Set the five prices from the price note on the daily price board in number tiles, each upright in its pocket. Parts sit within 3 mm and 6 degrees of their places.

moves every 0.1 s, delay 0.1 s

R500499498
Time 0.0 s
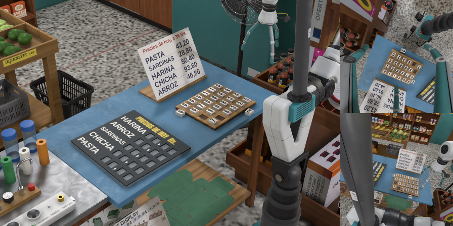C535 R608769758500600500425500433175t500404700i583548700m417548700e693698730

B500503500
B501512500
B502524500
B502537500
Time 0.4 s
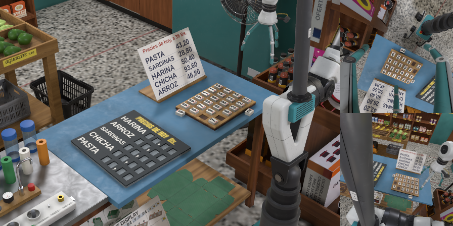C535 R605770756499600499425499433175t500404700i583548700m417548700e689698727

B503548500
B504556500
B504562499
B504565499
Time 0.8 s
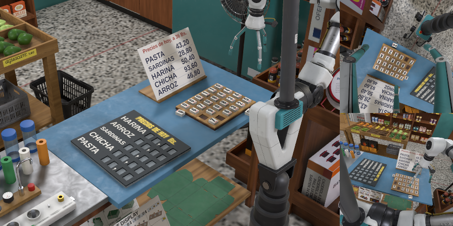C535 R589769743500600500425500433175t500404700i583548700m417548700e675697717

B504567500
B504566500
B504563500
B504558500
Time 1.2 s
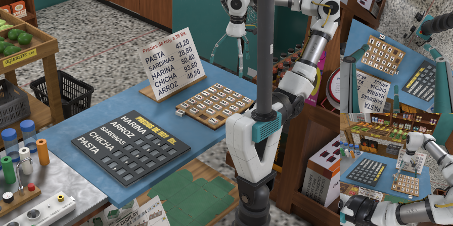C535 R564769723500600500425500433175t500404700i583548700m417548700e650698696

B504551500
B503542500
B502530500
B501518500
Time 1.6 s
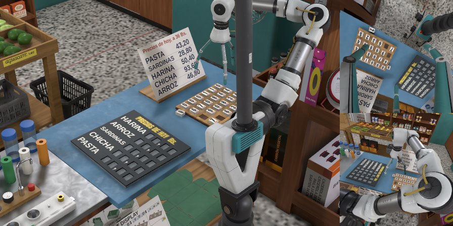C535 R550769712500600500425500434175t500404700i583548700m417548700e636699686

hold
hold
hold
hold
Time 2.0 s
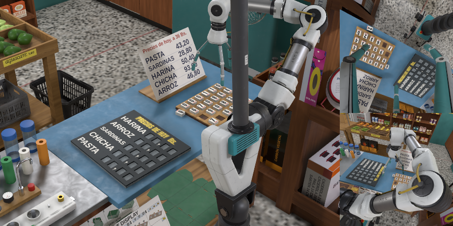C535 R550770712500600500425500434175t500404700i583548700m417548700e635699685

hold
hold
R498498496t500504499i496498499m504498499 B500500500
Rt500515503i485492504m515492504
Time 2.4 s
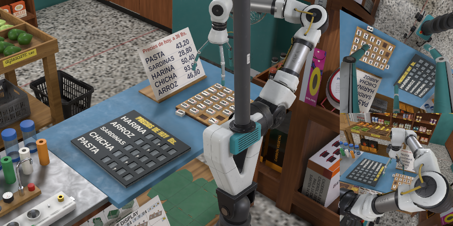C535 R549769712500600500425500434175t500405699i582547700m418547700e634698684

Rt500529507i475486507m525486507
Rt500529505i475485505m525485505
Rt500529503i475485503m525485503
Rt500524501i479488501m521488501
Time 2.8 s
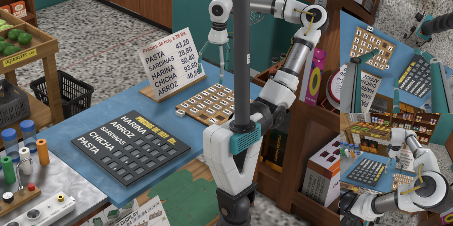C535 R550769712500600500425500434105t500441706i551530706m449530706e635698684

Rt500520499i482490499m518490499
Rt500513498i488493498m512493498
Rt500510497i491495497m509495497
Rt500509496i492495496m508495496
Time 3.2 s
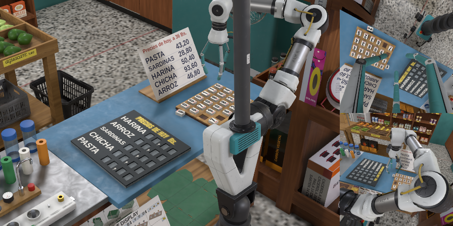C535 R550769712500600500425500434060t500464704i532519704m468519704e635698685

Rt500509496i492496496m508496496
Rt500506497i494497497m506497497
hold
hold
hold
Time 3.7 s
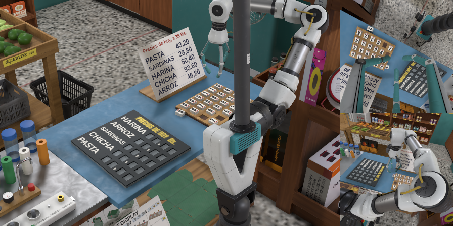C535 R550769712500600500425500434041t500473700i523514700m477514700e635698685

hold
R499498498
R499498497
hold
R500498497
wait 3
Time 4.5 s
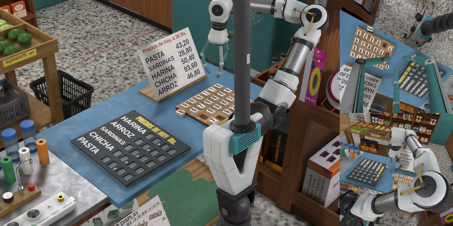C535 R549769712500600500425500434041t500473700i523514700m477514700e635698684

R502498501500499500500
R505498504501498501500
R510497509501496501500e512507499
R515496513502493502500e516509497
R521496518503491502500e520510495
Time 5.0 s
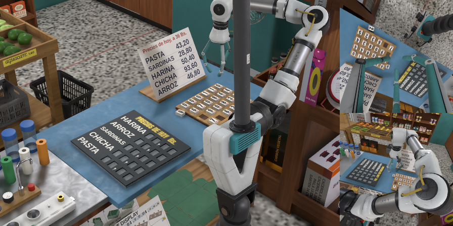C535 R552769714499600500428500431041t500473700i523514700m477514700e637700684

R526496522504488503500e524514495
R532496525504486503500e528517494
R537498528504484503500e530521494
R541500530504481502500e532525494
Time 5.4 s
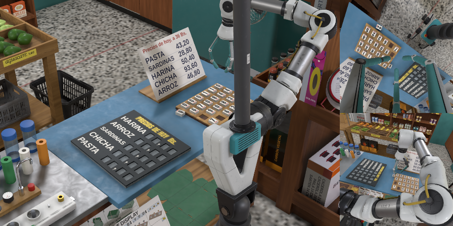C535 R561768722495600504438500421041t500473700i523514700m477514700e645704682

R544503532505479502500e533528494
R547506532505476502500e534532495
R549511532505474502500e535536495
R550516531505472501500e533539497
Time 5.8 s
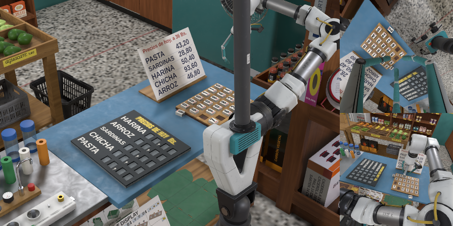C535 R575770733490599507459502409041t500473700i523514700m477514700e656713679

R550522530505470500500e531542499
R548527529505467500500e528545501
R544532527505465499500e524547504
R539536526505462499500e520549507
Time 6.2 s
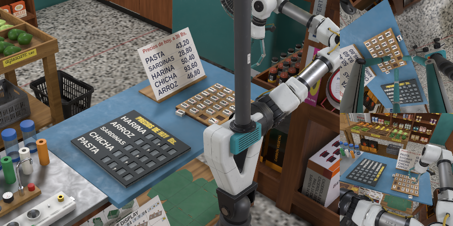C535 R591778743486599508493507400041t500473700i523514700m477514700e665727679

R533540524504460498500e516550510
R527543522504459498500e511549513
R521545520504458497500e506548516
R515545519504457497500e502544517
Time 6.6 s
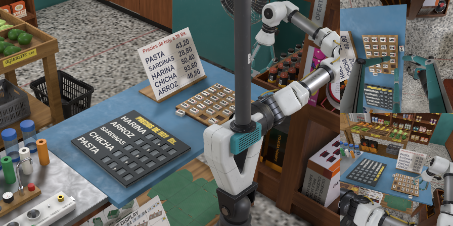C535 R600791750484599505536511407041t500473700i523514700m477514700e670742682

R509544518504455496500e497541520
R503542518503455496500e494538521
R498539517503455496500e490534523
R495536516503457496500e488531523
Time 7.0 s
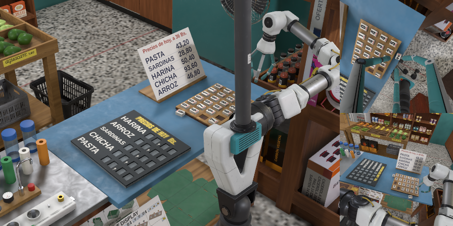C535 R603805756486599501575511435041t500473700i523514700m477514700e669755689

R493532514504458495500e486525522
R491527514504460495500e486522521
R490523512503462495500e485517520
R489519512503465495500e485513520
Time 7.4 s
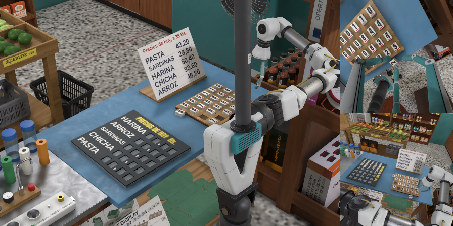C535 R601815761491600499596509474041t500473700i523514700m477514700e664762695

R490516511502468495500e485510518
R490512510502471495500
R492509509502475495500
R493506507502479496500
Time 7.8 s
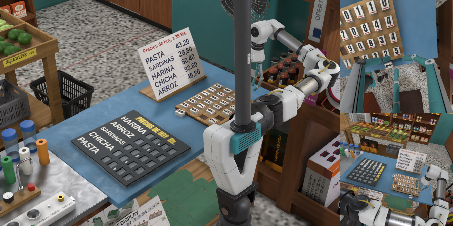C535 R598820765496600499600504508041t500473700i523514700m477514700e660765701

R495504505501483497500
R496502503501487498500
R497501502
R498500500501496499500
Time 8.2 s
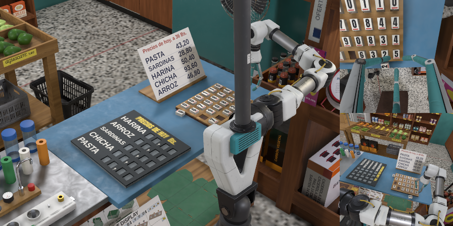C535 R597822767499600500597501524041t500473700i523514700m477514700e657766703

hold
hold
hold
R500503499
R500510499
